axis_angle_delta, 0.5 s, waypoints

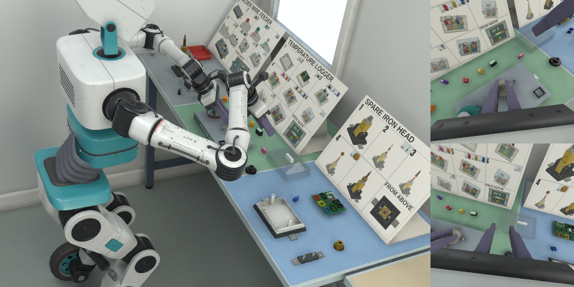R 552 -216 133, 56 3 -83, 5 -100 0, 39. L 514 -48 58, 53 -31 -79, -50 -86 0, 18. Base. Camera -410 -1479 1172, 42 70 -58, 88 -46 9

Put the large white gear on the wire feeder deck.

right position: 0.0 0.0 0.0
left position: -0.1 0.0 0.0; gripper: 2.8
base: 0.0 0.0 0.0
